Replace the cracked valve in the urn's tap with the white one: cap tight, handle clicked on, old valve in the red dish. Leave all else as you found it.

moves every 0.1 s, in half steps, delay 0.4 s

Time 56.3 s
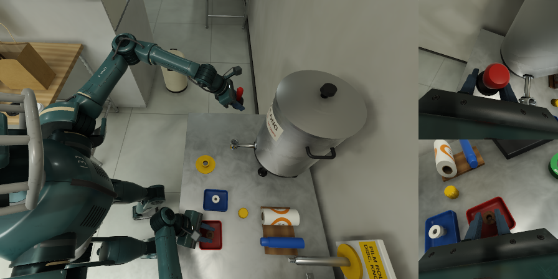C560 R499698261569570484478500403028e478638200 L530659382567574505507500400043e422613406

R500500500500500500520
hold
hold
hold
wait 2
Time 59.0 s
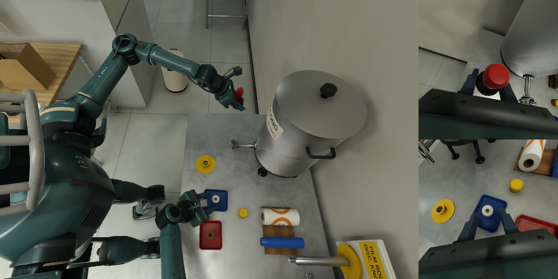C560 R500692290561571536551500414048e479630200 L530659382567574505507500400043e422613406

R517522514
R520524516
R517522514
R514518511
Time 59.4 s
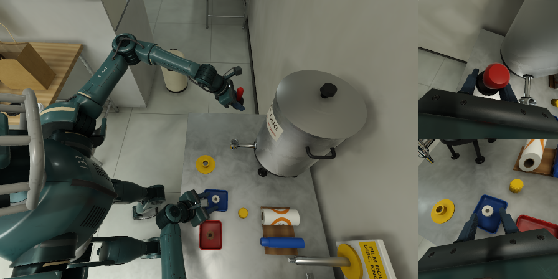C560 R500693291561571536551500414048e479631201 L530659382567574505507500400043e422613406

R510512507
R504506504
hold
R500500500
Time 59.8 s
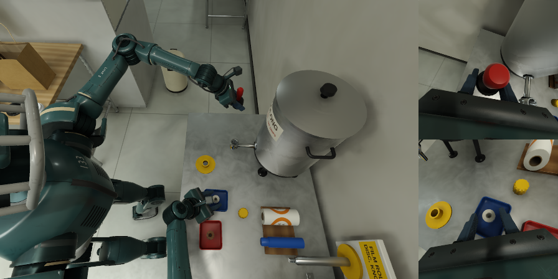C560 R504698294561571536551500414048e480634204 L530659382567574505507500400043e422613406

hold
R500500500500500500476
hold
hold
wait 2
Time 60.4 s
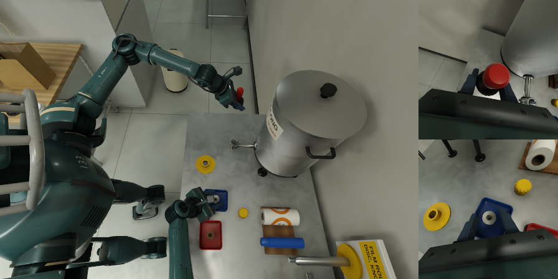C560 R505699295561571536551500414048e480635205 L530659382567574505507500400043e422613406

hold
hold
R500500500500500500495
hold
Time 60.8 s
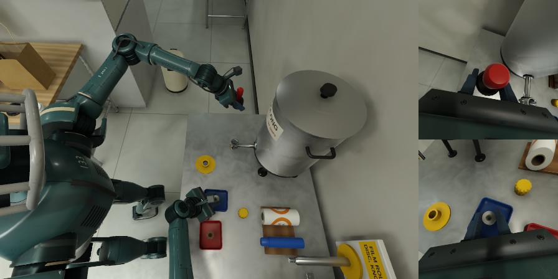C560 R505699295561571536551500414029e480635205 L530659382567574505507500400043e422613406

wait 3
R500488500e501484499
R500476500
R500468500
R497462497
R484458491500498500500
R473454488500496500500
R479440508500494500500e497458497
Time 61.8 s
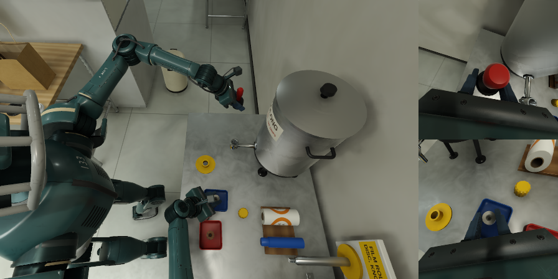C560 R505696295561571536551500414029e480632204 L530659382567574505507500400043e422613406

R495430537500492500500e504452525
R519430570500492500500e510454553
R538436591500492500500e512464572
R548438598500492500500e509468578
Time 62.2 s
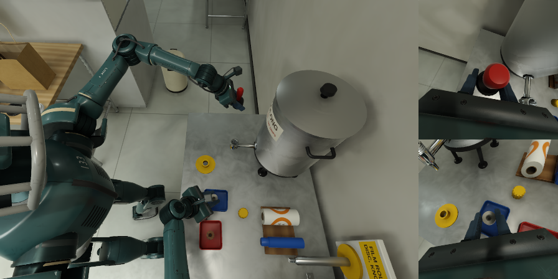C560 R502688293560571537553500415029e479628202 L530659382567574505507500400043e422613406

R550438599501492499500e505472582
R548440598501494499500
R548440598501492499500
R547454591501492499500
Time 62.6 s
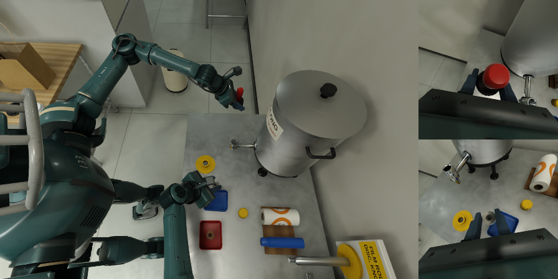C560 R506672309557571540558500418029e481617215 L530659382567574505507500400043e422613406

R542472581501494499500
R533496567501496499500
R526514552500496500500
R519520535
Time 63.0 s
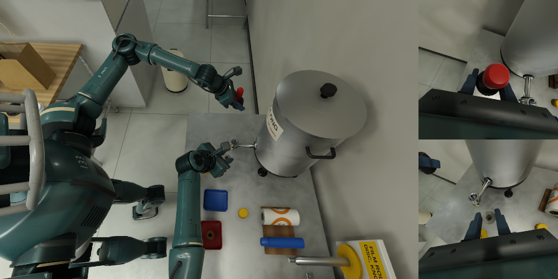C560 R515661327556571543561500421029e481614229 L530659382567574505507500400043e422613406

R513514524501498499500
R506508511
hold
hold
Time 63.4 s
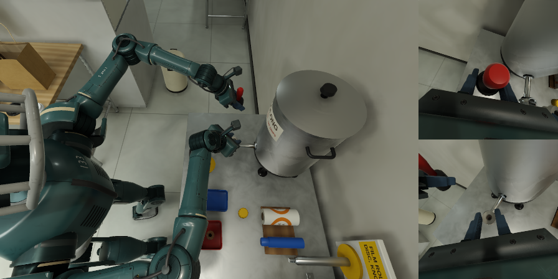C560 R522659341554571545564500423029e479616243 L530659382567574505507500400043e422613406

R501502499
R501506499
R500508500
R500510500
R500512500
